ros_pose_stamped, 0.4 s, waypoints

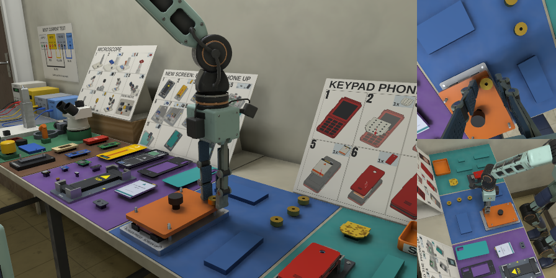R 500 -23 62, 0 0 -100, -19 -98 0, 39. Base. Camera 11 -464 366, 71 65 -27, 67 -74 -3
pose: {position: {x: 0.5000, y: -0.0228, z: 0.0621}, orientation: {x: -0.995, y: 0.097, z: 0.000, w: 0.002}}
gripper: {position: 0.0393}
base: {forward: 0.0000, left: 0.0000, turn_left: 0.000}

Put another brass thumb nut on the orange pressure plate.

pose: {position: {x: 0.5093, y: -0.0392, z: 0.0860}, orientation: {x: -0.993, y: -0.121, z: -0.001, w: 0.002}}
gripper: {position: 0.0443}
base: {forward: -0.0001, left: 0.0000, turn_left: 0.000}
